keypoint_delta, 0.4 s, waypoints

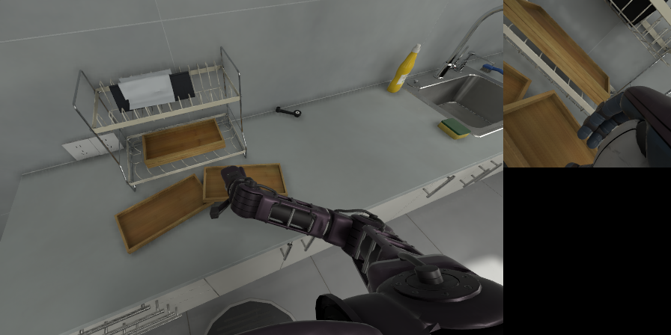R -69 549 360, -8 96 29, -36 -29 89, 24, tips 13 21 104, 17 58 105, 3 57 105, -10 58 102, -23 60 91. Base. Head -16 52. Camera 1438, 0 79 61, 100 0 0

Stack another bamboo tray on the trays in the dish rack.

R554512480498501500499497509t499499500i500500500m499500500l500500500
